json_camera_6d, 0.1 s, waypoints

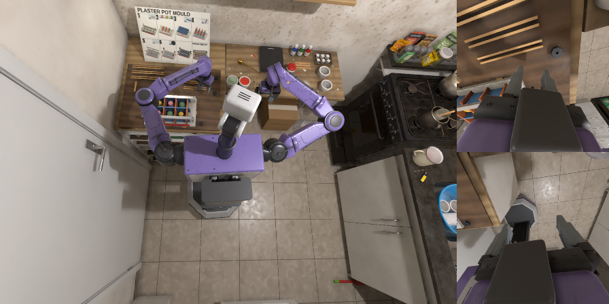R 193 -292 1108, -9 27 96, 99 -3 11, 94. L -143 -386 1251, -10 28 96, 89 45 -4, 40. Base. Camera 1193, 10 -27 -96
{"right": {"position": [0.193, -0.292, 1.108], "rotation": [-0.062, -0.963, 0.262, 0.994, -0.035, 0.107], "gripper": 0.094}, "left": {"position": [-0.143, -0.386, 1.251], "rotation": [0.438, -0.851, 0.291, 0.894, 0.447, -0.039], "gripper": 0.040}, "base": [0.000, 0.000, 0.000]}

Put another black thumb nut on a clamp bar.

{"right": {"position": [0.192, -0.291, 1.108], "rotation": [-0.061, -0.963, 0.261, 0.993, -0.034, 0.110], "gripper": 0.094}, "left": {"position": [-0.084, -0.389, 1.283], "rotation": [0.702, -0.665, 0.256, 0.706, 0.697, -0.125], "gripper": 0.040}, "base": [0.000, 0.000, 0.000]}
